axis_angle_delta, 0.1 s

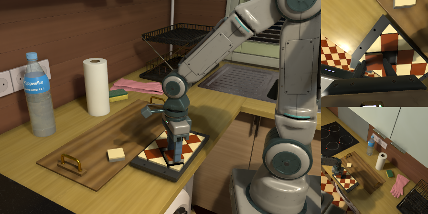R 359 -70 57, 0 0 -100, 40 -92 0, 49. Base. Camera 320 667 559, 10 -90 -43, -99 -12 2

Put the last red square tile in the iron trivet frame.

position: 0.1 0.0 -0.5; gripper: 3.9
base: 0.0 0.0 0.0
